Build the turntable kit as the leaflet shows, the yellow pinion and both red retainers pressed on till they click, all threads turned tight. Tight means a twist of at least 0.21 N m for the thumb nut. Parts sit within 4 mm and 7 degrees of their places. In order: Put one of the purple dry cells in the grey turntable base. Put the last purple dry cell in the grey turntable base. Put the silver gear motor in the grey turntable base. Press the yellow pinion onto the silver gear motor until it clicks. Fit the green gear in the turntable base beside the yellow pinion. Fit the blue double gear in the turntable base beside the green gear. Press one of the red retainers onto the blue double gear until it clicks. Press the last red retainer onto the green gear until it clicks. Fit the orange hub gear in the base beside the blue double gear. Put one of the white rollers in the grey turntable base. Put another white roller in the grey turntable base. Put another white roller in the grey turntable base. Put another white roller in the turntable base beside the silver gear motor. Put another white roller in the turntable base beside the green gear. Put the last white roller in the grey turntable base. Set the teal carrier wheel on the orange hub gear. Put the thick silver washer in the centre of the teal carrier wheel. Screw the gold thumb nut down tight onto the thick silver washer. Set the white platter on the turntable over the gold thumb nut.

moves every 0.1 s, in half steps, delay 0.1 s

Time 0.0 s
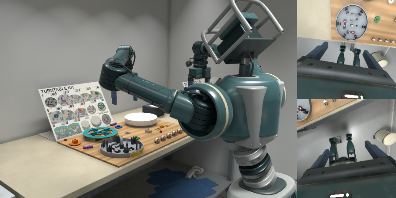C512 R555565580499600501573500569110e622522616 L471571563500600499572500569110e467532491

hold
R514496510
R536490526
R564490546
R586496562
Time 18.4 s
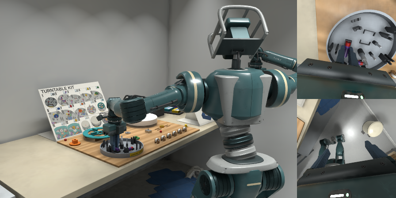C512 R646572650500600500597500524110e712542622 L458629569500600499564501577013e483563499

L500516500
L500518500
L500516500
L500516500
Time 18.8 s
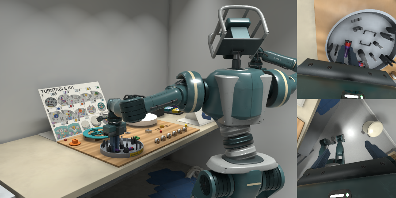C512 R646572650500600500597500524110e712542622 L458630569499600499564501577013e482563499

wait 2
L500510500
L500506500500498500510
L500504500500498500507
hold
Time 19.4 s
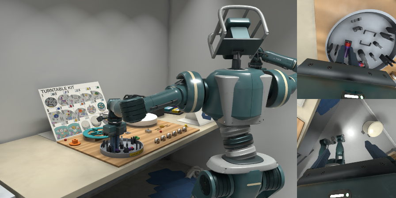C512 R646572650500600500597500524110e712542622 L458631569499600499563501577021e482563499

hold
L500496500
L500476500e503502497
L499452498e506502494
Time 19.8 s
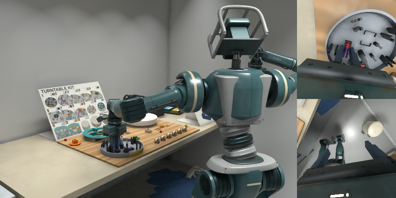C512 R646571650500600500597500524110e712542622 L458631569499600499563501577020e482563499

L500438500e506504494
L503434501
L508434512500494500500
L516438528499482498525
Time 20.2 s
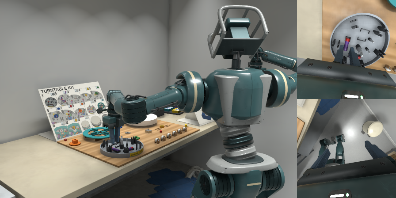C512 R646571650500600500597500524110e712542622 L458618569499600500563501577020e483563498

L533450563499466498500
L550466593500452500500e435496578
L559480607500446500500
L559490609501442497500
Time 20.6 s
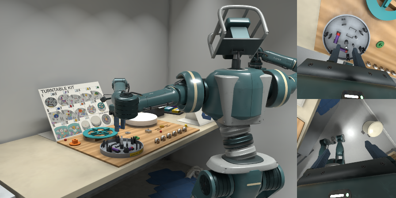C512 R646572650500600500597500524110e712542622 L466607584499600499539501592045e470561513

L561498608501442497500
L559504609502442499500
L559510609502442499500
L559516609502442499500
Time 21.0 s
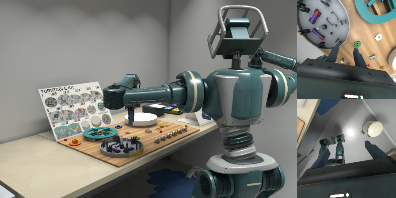C512 R646571650500600500597500524110e712542622 L478607608499600499498501600045e460557539

L559524607502442499500
L558532605502442499500
L554544600502444499500e511498616
L550554593502448499500e519504608
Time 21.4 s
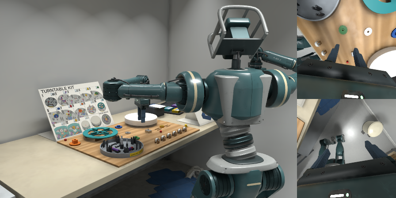C512 R646571650500600500597500524110e712542622 L491612631500600499457501590045e459556567

L535558568502460499500e518508578
L520552542502472499500
L506532519502484499500
hold
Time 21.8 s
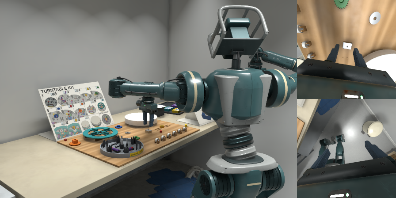C512 R646572650500600500597500524110e712542622 L497623643500600499436501577045e462557578

hold
hold
hold
hold
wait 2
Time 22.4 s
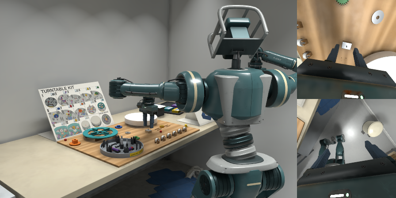C512 R646572650500600500597500524110e712542622 L497624644500600500434500575045e462558579

L498510501500498500500
L497520499
L499526498
L500524500
L500518500
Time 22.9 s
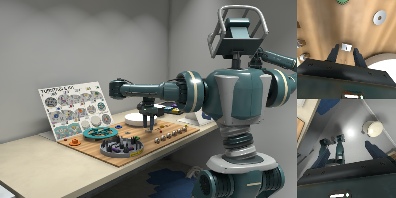C512 R646572650500600500597500524110e712542622 L497627644500600500433500574045e462559579

L500512500
hold
L500502500
L500500500500500500460
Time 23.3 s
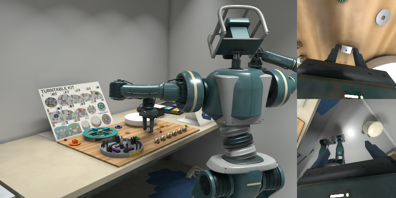C512 R646572650500600500597500524110e712542622 L497630644500600500433500574045e462560579

L500500500500500500460
L500500500500500500461
hold
hold
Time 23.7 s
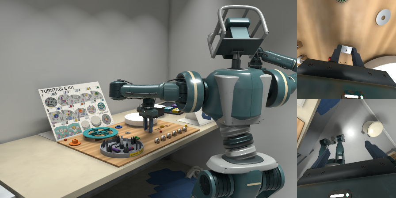C512 R646572650500600500597500524110e712542622 L497630644500600500433500574033e462560579

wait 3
L499472496
L495442491500498500500
L481416475500496500500
L468406454500494500500
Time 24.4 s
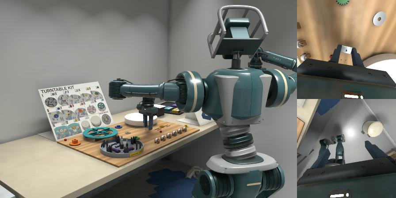C512 R646572650500600500597500524110e712542622 L496622642500600500433500574033e461557575

L453412435500494500500
L444430422498494501500
L436450410498494501500
L432466404498494501500
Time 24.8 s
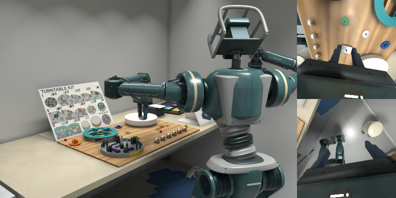C512 R646572650500600500597500524110e712542622 L486605628500600500429500571033e458555555

L429482401500494500500
L429494399500494500500
L429510399498494501500e530520387
L430524403498494501500e537522397
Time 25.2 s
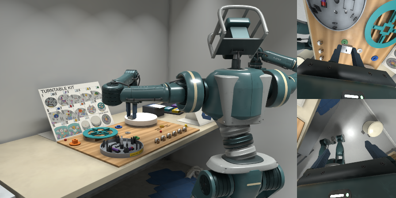C512 R646572650500600500597500524110e712542622 L471602606500600501426500568033e462558529

L434544410498494501500e541520406
L442560420498494501500e540514423
L460572444e529506448
L478572472500498500500e516504473
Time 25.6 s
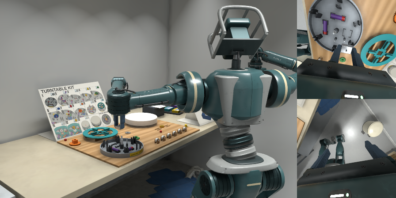C512 R646571650500600500597500524110e712542622 L460610589501600500424501565033e469561515

L490566489
L497552497
L500530500
L501510502
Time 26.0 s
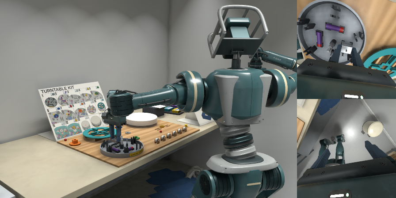C512 R646572650500600500597500524110e712542622 L457625585501600499423501564033e471561512

hold
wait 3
L502502499
L502508499
L500514500
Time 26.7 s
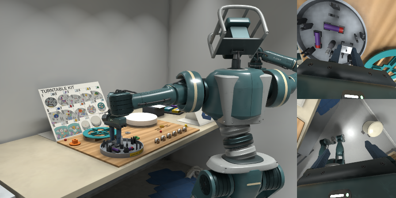C512 R646572650500600500597500524110e712542622 L457626585501600500423501564033e471561512

L500514500
L500510500
hold
hold
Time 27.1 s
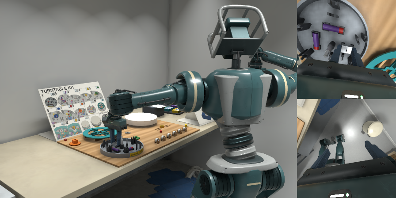C512 R646572650500600500597500524110e712542622 L457629585501600500423501564033e471561513

hold
L500500500500500500510
L500500500500500500506
hold
hold
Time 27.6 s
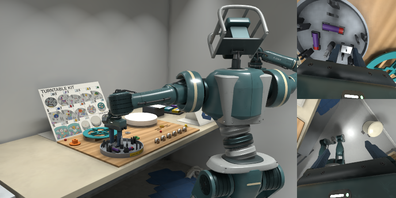C512 R646572650500600500597500524110e712542622 L457629585501600500423501564039e471561513

L502482499
L504454499500502500500
L526434515500506500486
L559434544500512500500e481504532
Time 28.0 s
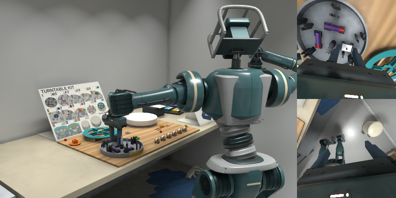C512 R646572650500600500597500524110e712542622 L458622585501600500424501565035e471560512

L586446568500514500500
L596460580500514500500
L599474583500514500500
L599484583500516500500
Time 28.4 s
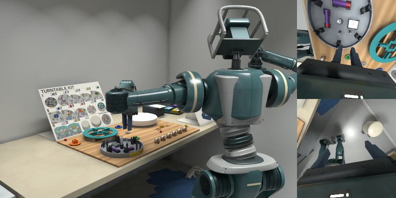C512 R646571650500600500597500524110e712542622 L473612598500600500430500571025e465560523

L600490585500516500500
L602494584499514498500
L601498587501514497500e499478642
L601502587502514499500e512478644
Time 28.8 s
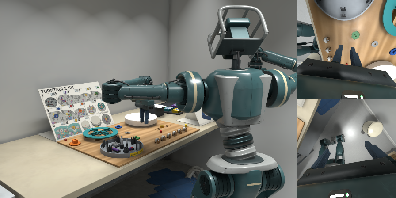C512 R646571650500600500597500524110e712542622 L497609619500600499439500579025e458555559

L601504587502514499500e529480644
L601508589499516498500
L599510587500516500500
L599514587502514499500
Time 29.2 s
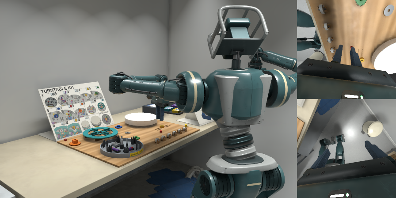C512 R646572650500600500597500524110e712542622 L518611638499600499448501586025e466552590

L597520588502514499500
L594526587502514499500
L594534587502514499500e587514591
L592542585502514499500e595516582
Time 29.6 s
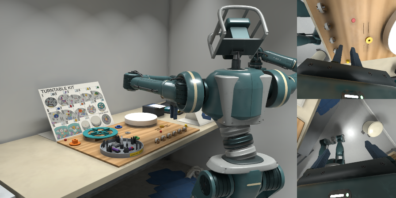C512 R646571650500600500597500524110e712542622 L539615657499600499457500590025e483554613

L578546575503512501500
L557548557502510499500
L533534535502506499500
L511518515
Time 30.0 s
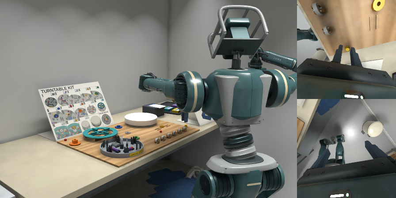C512 R646572650500600500597500524110e712542622 L553624670499600499464500593025e497558622

hold
L496500501
hold
hold
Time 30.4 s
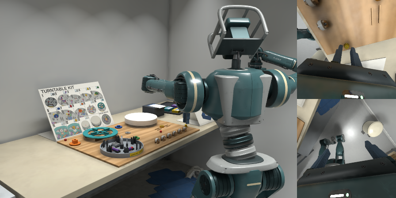C512 R646571650500600500597500524110e712542622 L555626672499600500465500594025e499559624

L498506501
L498514501500502500500
L497518499
L499516498
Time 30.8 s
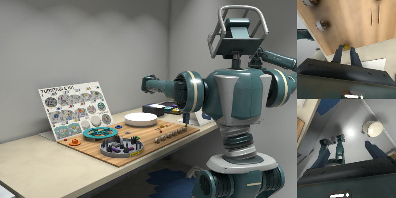C512 R646572650500600500597500524110e712542622 L554627672499600500466500594025e499560623

L500512500
L500510500
L500506500
hold
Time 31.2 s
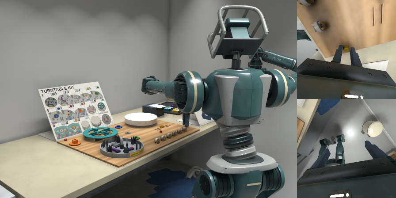C512 R646572650500600500597500524110e712542622 L554630672499600500466500594025e499561623

L500500500500500500475
hold
hold
hold
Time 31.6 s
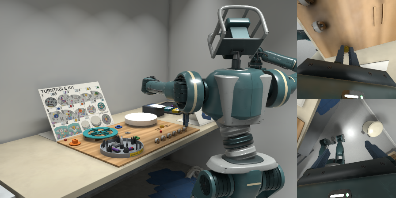C512 R646572650500600500597500524110e712542622 L554630672499600500466500594014e499561623

hold
hold
L491474491
L476450478
L447442454
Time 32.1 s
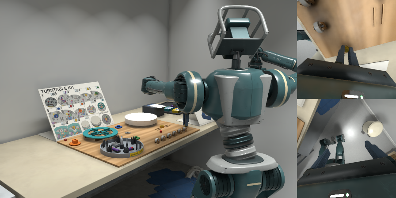C512 R646572650500600500597500524110e712542622 L553627671499600500466500594013e496559622

L420452432
L406462422
L403472418
L403480416
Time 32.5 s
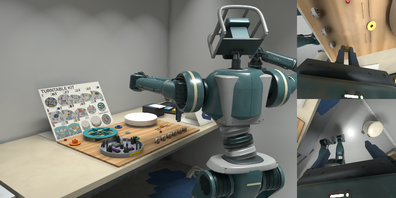C512 R646572650500600500597500524110e712542622 L536617656499600501466499594013e477554606

L400484415
L399488413e430496380
L399492413e443494373
L400494415
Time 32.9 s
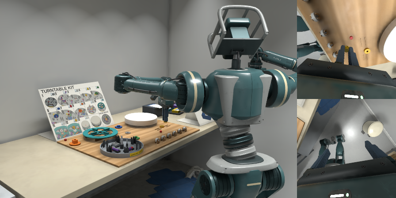C512 R646572650500600500597500524110e712542622 L515614637500600500466499594013e462553580

L400496415
L400498415
L398498414
L400500415
